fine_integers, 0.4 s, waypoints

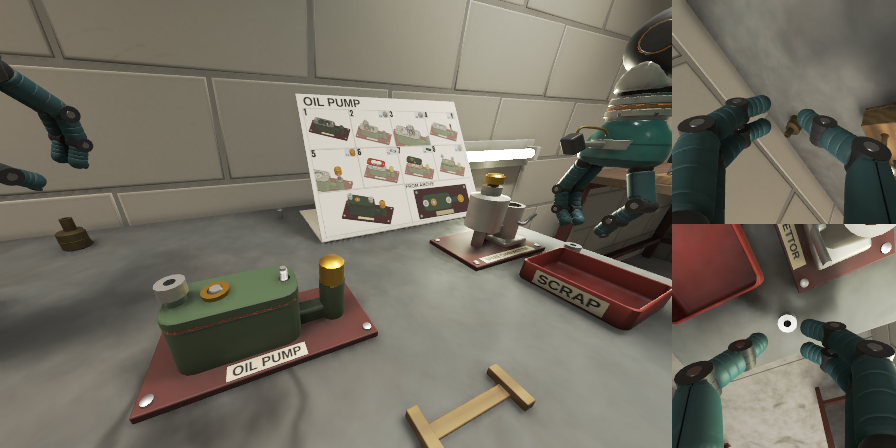R 523 -410 885, -2 1 -100, 100 2 -2, 29, tips 0 -23 146, 12 22 147, -12 22 147. L 460 318 984, 55 9 -83, -80 32 -50, 23, tips 0 21 145, 12 -20 147, -12 -19 146. Base. Camera 198 -1 1022, 92 -1 -39, -2 -100 0
52338,-41027,88494,-21873,-22275,90,2863,0,-2325,14568,1151,2248,14659,-1152,2248,14659,45951,31821,98427,-15350,20838,-3554,2288,0,2065,14510,1151,-1958,14664,-1152,-1908,14629,0,0,0

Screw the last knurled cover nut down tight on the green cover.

52513,-40939,84649,-21889,-22249,76,2905,0,-2320,14573,1152,2276,14625,-1151,2276,14625,45926,31815,98402,-15349,20838,-3553,2179,0,2076,14508,1152,-1940,14664,-1151,-1838,14651,-4,-11,0
